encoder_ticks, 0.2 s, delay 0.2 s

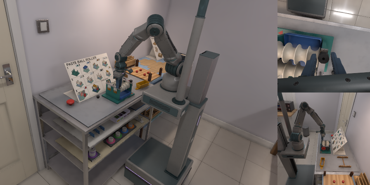R joints -81 39 -54 128 52 39 154, 372 227 149, 0 0 -100, -25 97 0, 34. Torso joints 595. Base. Camera -427 1211 804, 47 -74 -48, -80 -58 12
1128,2486,1433,3509,2645,2495,3799,34,595,0,0,2048

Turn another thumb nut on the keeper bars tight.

1237,2413,1577,3511,2508,2419,3302,34,595,0,0,2048
